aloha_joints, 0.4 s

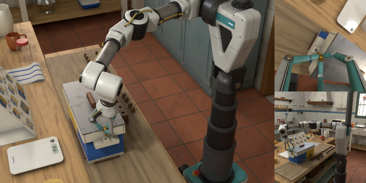R joints 94 -6 -106 38 -89 99 -40, 630 24 199, -5 -37 -93, -13 -92 37, 11, tips 0 -10 197, 11 7 199, -11 8 199. Torso joints 423. Base. Camera 1084 1137 1212, -39 -72 -57, -87 48 -2
[1.638, -0.106, -1.853, 0.659, -1.552, 1.730, -0.693, 0.06, 0.000, -0.010, 0.197, 0.011, 0.007, 0.199, -0.011, 0.008, 0.199, 0.423, 0.000, 0.000, 0.000]

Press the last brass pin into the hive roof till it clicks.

[1.637, -0.085, -1.851, 0.708, -1.561, 1.701, -0.656, 0.24, 0.000, 0.015, 0.187, -0.030, -0.015, 0.175, 0.030, -0.013, 0.176, 0.423, 0.000, 0.000, 0.000]
